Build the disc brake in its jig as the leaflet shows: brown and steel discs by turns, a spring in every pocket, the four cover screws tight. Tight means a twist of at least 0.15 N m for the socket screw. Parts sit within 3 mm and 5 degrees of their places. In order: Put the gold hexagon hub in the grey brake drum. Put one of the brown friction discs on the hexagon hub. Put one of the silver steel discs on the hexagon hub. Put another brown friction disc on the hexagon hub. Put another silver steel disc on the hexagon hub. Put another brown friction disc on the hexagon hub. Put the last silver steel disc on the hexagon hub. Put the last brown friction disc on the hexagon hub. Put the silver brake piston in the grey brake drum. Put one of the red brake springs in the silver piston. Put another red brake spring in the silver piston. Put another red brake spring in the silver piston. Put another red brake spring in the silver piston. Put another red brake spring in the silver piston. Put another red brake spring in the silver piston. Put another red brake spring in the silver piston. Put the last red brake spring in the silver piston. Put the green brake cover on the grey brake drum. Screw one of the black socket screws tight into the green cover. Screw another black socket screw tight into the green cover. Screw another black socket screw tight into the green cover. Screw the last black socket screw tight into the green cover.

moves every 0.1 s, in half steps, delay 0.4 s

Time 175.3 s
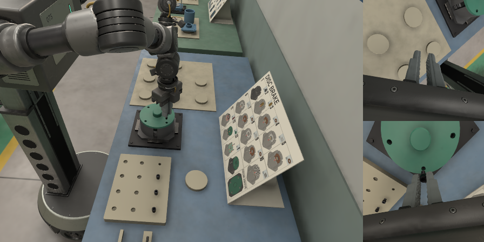C544 R499662425500600500564500577012e474557379 L492648508498590456425469441012e466575592

R500528500
R498532499
R500528500
R500524500500500500500
R498524499
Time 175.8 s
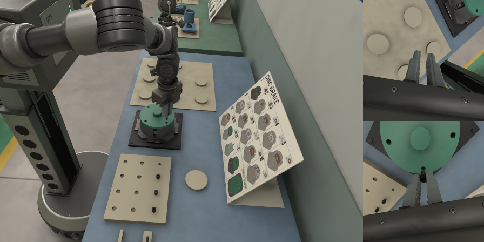C544 R499662425501600500564500577012e474557380 L492648508498590456425469441012e466576592

hold
R500506500
hold
hold
R498500499500550500500
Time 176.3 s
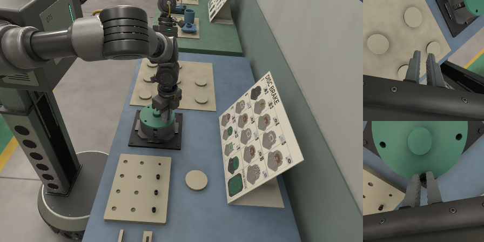C544 R498670425500600500564500577012e476563380 L492648508498590456425469441012e466576592

R498500499500598500500
R498500499500626500500
R498500499502628501500
R500500500502630501500
R500500500500628500500e503522490
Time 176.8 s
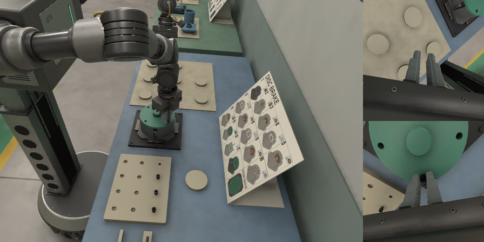C544 R499670425500600500572500569012e476564380 L492648508498590456425469441012e466576592

R500500500500628500500
R500500500500630500500
R500500500500628500500
R500500500502628501500e500522490
R500500500502628501500
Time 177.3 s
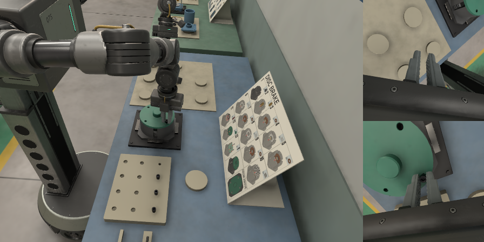C544 R498670425500600500595500468012e477571376 L492648508498590456425470441012e466575592

R500500500500630500500e500502497
R500500500500630500500
R500500500500630500500e500494503
R501500498500628500500e500494500
R500500497500628500500
